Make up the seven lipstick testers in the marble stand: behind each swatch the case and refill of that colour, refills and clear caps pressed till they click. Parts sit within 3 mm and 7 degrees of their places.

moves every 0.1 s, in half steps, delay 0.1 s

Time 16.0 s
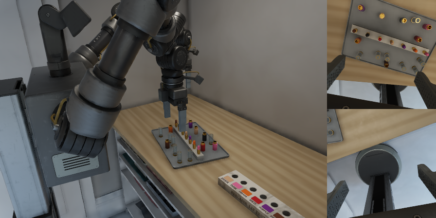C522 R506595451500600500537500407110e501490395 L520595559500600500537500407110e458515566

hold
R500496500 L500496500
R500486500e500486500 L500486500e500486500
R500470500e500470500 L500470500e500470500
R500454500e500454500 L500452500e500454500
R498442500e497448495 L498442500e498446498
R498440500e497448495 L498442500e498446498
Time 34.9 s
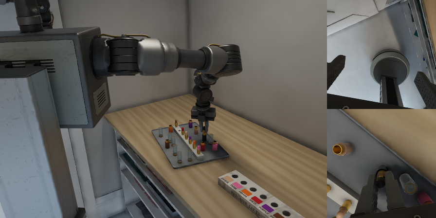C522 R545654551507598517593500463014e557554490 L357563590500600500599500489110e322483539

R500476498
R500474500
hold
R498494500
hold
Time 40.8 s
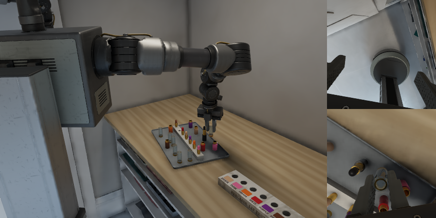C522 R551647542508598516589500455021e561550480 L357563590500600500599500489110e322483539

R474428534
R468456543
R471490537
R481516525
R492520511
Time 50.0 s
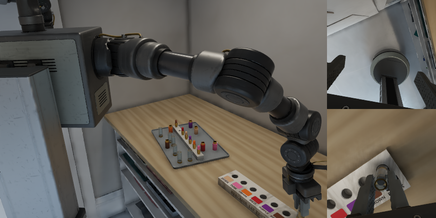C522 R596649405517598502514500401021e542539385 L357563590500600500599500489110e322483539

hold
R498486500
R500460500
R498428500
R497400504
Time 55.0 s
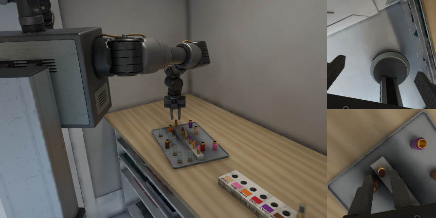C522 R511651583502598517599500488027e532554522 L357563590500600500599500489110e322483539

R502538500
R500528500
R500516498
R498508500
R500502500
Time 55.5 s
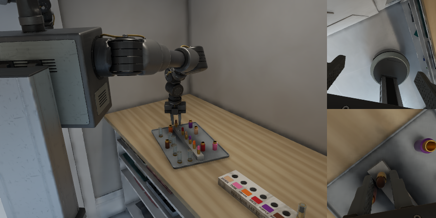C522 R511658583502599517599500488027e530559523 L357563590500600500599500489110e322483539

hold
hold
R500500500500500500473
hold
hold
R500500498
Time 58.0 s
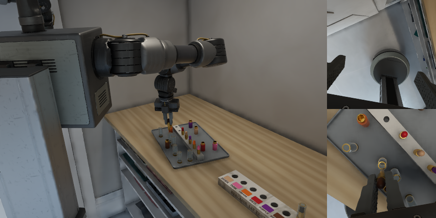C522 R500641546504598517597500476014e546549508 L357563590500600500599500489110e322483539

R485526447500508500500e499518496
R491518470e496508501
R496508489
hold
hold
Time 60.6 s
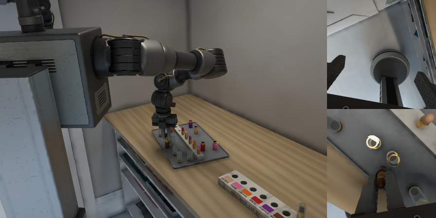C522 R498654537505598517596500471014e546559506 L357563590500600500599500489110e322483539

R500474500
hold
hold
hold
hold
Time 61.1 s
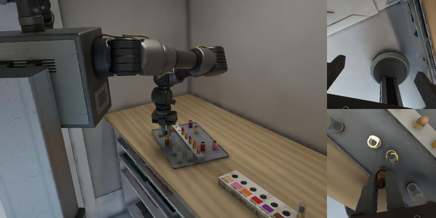C522 R498651537505598517596500471014e547557506 L357562590500600500599500489110e322483539

R500500500
hold
hold
R498500498
hold
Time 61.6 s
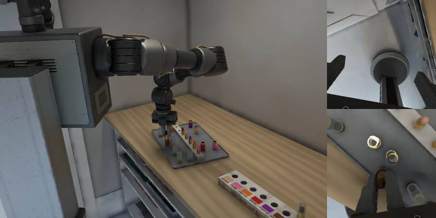C522 R498651537505598517596500471014e547557506 L357563590500600500599500489110e322483539

hold
hold
hold
R500512500
R500524500
R500526500
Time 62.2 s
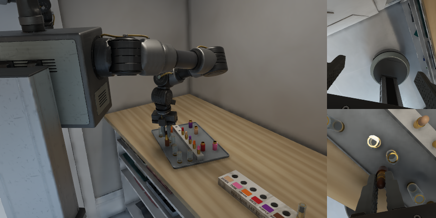C522 R498652537505598517596500471014e546558506 L357563590500600500599500489110e322483539

R500516498500498500512
hold
R500506500500500500500
hold
R502498500
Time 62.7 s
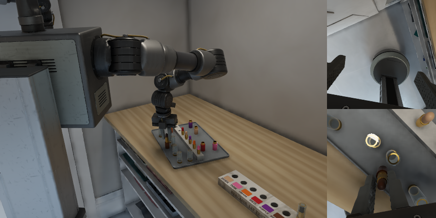C522 R498655537505598517596500471026e546560505 L357563590500600500599500489110e322483539

R500478498e503478505
R501456496500498500509
R503432492500492500500
R509422481500486500500
R520448459500482500500
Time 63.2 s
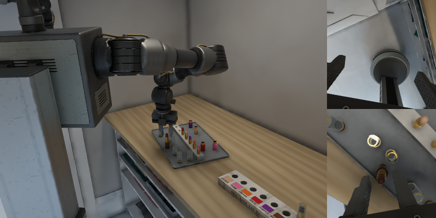C522 R498648536505598517596500473035e547555506 L357563590500600500599500489110e322483539

R530488436500480500500
R534526425498480500500
R533542433500480500500
R524538445500480500500
R517526460500482500500
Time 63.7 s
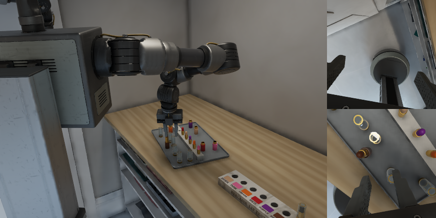C522 R504646523502598517599500488035e556553492 L357562590500600500599500489110e322483539

R510512477500488500500
R504504491500494500500
hold
hold
hold
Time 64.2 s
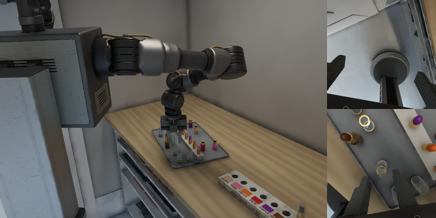C522 R507649518501598518600500497035e559555485 L357563590500600500599500489110e322483539

hold
R501512506
R502528511
R502542511
R501548504
R500542500
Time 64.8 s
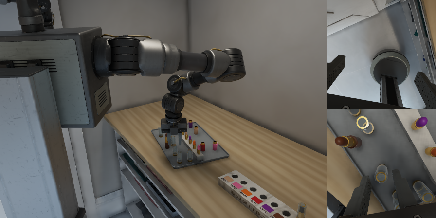C522 R507655520501598517600500497035e558557486 L357563590500600500599500489110e322483539

R498532498
R498518500e497504506
R498510500
hold
hold
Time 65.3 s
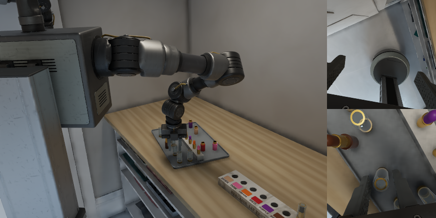C522 R507660520501598518600500497035e557560487 L357563590500600500599500489110e322483539

hold
R502498500500500500466
hold
hold
hold
hold
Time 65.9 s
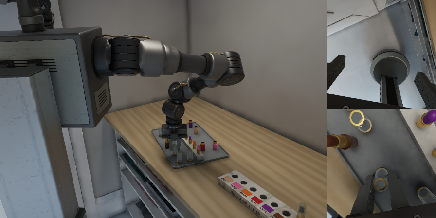C522 R507660520501598518600500497021e557560486 L357563590500600500599500489110e322483539

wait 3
R498480500
R498458502
R494430509500496500500
R491416517500490500500
R482412531500486500500
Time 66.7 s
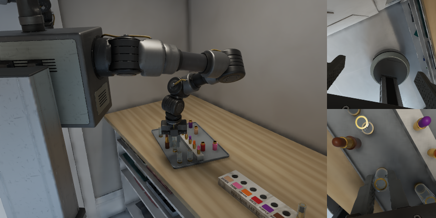C522 R507654520500598518600500497021e558557486 L357563590500600500599500489110e322483539

R476418544498486500500
R467440559498486500500
R466462567498488500500
R469488557500488500500e470488554
R478504543500488500500
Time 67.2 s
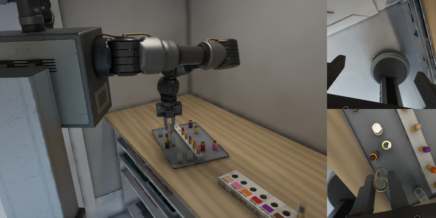C522 R501637531498599517600500508021e554549496 L357563590500600500599500489110e322483539

R488508522502490500500
hold
hold
hold
hold
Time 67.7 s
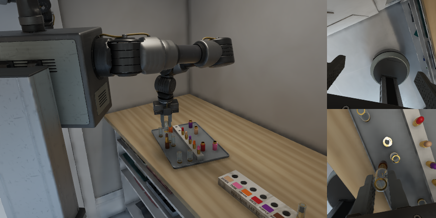C522 R498638536497598517599500514021e552548501 L357563590500600500599500489110e322483539

R500512498
R501526496
R501538496
R500540498
R500542500
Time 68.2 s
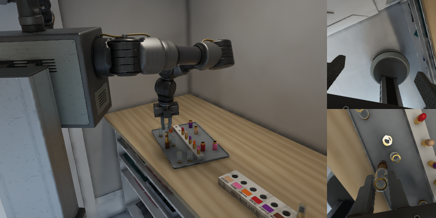C522 R498642536497598517599500514021e551551500 L357563590500600500599500489110e322483539

R500540500
R498536500
R498530500
R500526500
R500526500
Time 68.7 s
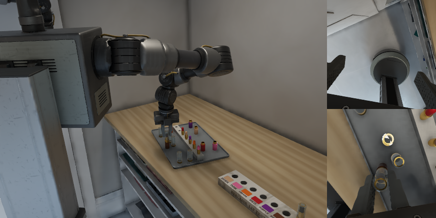C522 R498651536497598517599500514021e550556500 L357563590500600500599500489110e322483539

R500526498
R500530498498500500500
R502530500
R502528500
R502516498
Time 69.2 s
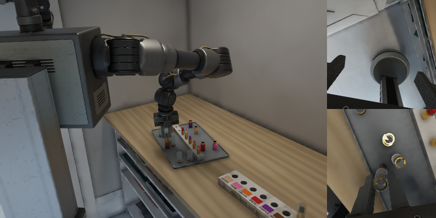C522 R498652536498598519599499514021e550558500 L357562589500600500599500489110e322483539

R502502498
R502488498
R502476498
R500474500
hold
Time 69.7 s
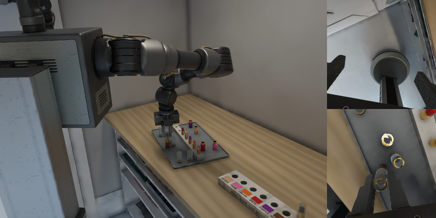C522 R498651536497598517599500514021e551557500 L358563591500600500599500489110e322483539

hold
hold
hold
R500500500
hold
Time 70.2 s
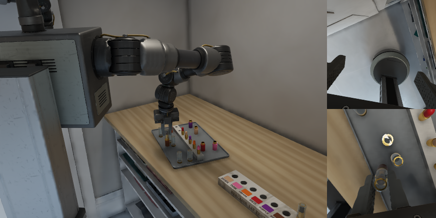C522 R498649536497599517599500514021e551556500 L357563590500600500599500489110e322483539

hold
hold
hold
R509478496500514500500
R520454489500528500500e509466494
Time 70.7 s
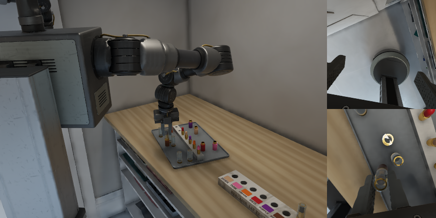C522 R498648536497598517599500514021e551556500 L357563590500600500599500489110e322483539

R549436474500536500500e529450465
R575436457500538500500
R597448444500538500500
R606460440500538500500
R611472437498538500500
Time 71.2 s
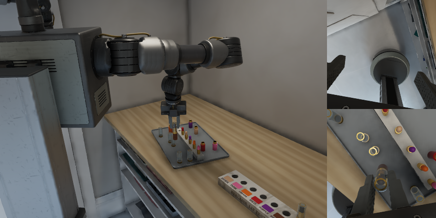C522 R510636529502598518599500488021e558546489 L357563590500600500599500489110e322483539

R609480434500538500500
R604486431500538500500
R603490427500538498500
R601492423498536498500
R600494419500536500500
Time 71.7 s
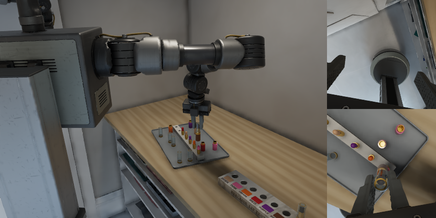C522 R535632514507598516591501458021e567542459 L357563590500600500599500489110e322483539

R595498415500538500500
R589500410500538500500
R585504404498538498500e481490389
R579504400500538498500e475492390
R574506395500538500500e471494393
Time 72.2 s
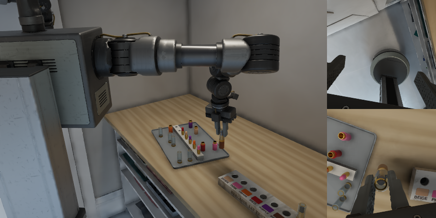C522 R557631493511599513575500433021e565538431 L358563590500600500599500489110e322483539

R568508392500538500500e467490401
R563510387500538500500e464490406
R555510386500538498500e461488412
R550512383500538500500e458488417
R544514380500536500500e455490421
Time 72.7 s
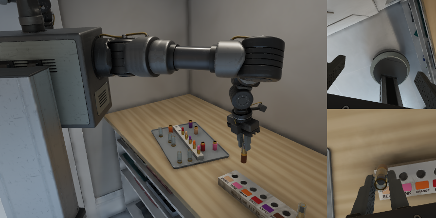C522 R573633468515598509551500414021e558536408 L357563590500600500599500489110e322483539

R541516377500538500500e456496427
R537514377500538498500e452500428
R532516378500538500500e456502439
R530520377498536500500e457504445
R527520383498538500500e462506454
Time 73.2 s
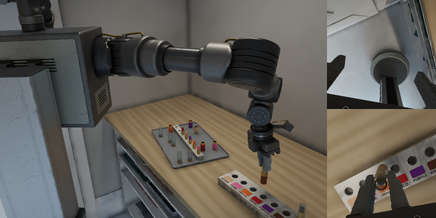C522 R582637440517598504523500403021e547535391 L357563590500600500599500489110e322483539

R524520392500538498500
R518516414500538500500
R511510437500536500500
R508506467498524500500
R502502486
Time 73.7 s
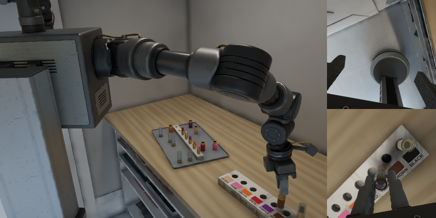C522 R587641417517599499493500400021e539537383 L357562590500600500599500489110e322483539

hold
hold
hold
R512504500
R524510500
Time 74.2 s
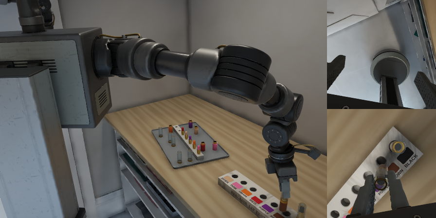C522 R587641415517598497488500401021e539537383 L357563590500600500599500489110e322483539

R522514502
R510514502
R502514500
R498516498
R498520498
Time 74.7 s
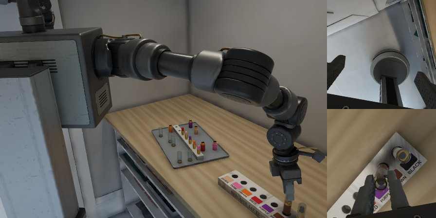C522 R591644416517598497488500401021e541539385 L358563590500600500599500489110e322483539

R500524500
R500522502
R500516500
hold
R500502500502500500500
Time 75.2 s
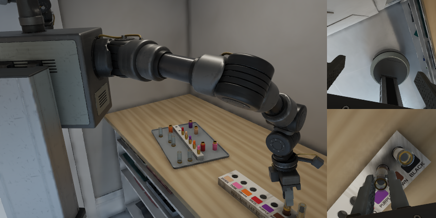C522 R591649415517598497488499401021e542542386 L358563590500600500599500489110e322483539

hold
hold
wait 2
R500500500500500500511
hold
hold
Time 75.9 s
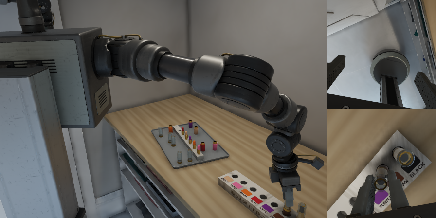C522 R591649415517599498488500401021e542542386 L357563590500600500599500489110e322483539

hold
R500496500
R498476500
R498448502
R497418506
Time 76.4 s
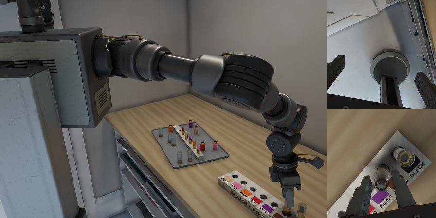C522 R591648416517598498488500401032e542542385 L357563590500600500599500489110e322483539

R497404516500498500495
R491422551500486500500
R484454589500474500500e518478522
R479486614500464500500e537504541
R480502622500462500500
